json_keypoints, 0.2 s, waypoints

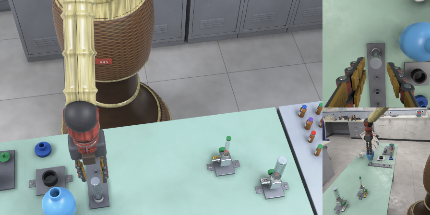R 728 0 936, 1 0 -100, 13 -99 0, 42. Camera 1432 159 2202, -59 2 -81, 3 100 0
{"arm": {"points": [726.9, -0.3, 1056.3, 724.1, 30.7, 936.4, 732.4, -31.0, 936.3]}}

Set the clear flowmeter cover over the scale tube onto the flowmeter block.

{"arm": {"points": [728.3, 1.5, 1020.4, 725.5, 31.7, 900.2, 733.8, -30.0, 900.6]}}
